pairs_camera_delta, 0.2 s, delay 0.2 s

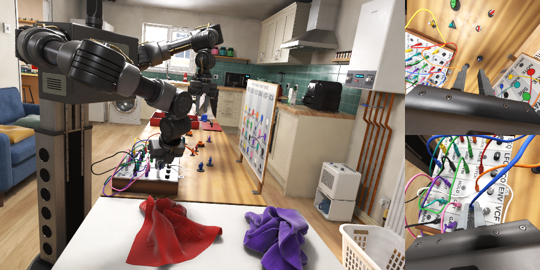R -150 106 969, -33 64 69, 89 -2 45, 9. L -5 -111 1206, -9 98 19, 96 3 29, 26. Base. Camera 1215, 10 -97 -23

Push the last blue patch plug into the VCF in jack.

R: position x=-1 y=+16 z=+4 grip=-9 | L: position x=+0 y=+0 z=+0 | base forward=+0 left=+0 turn_left=+0.0
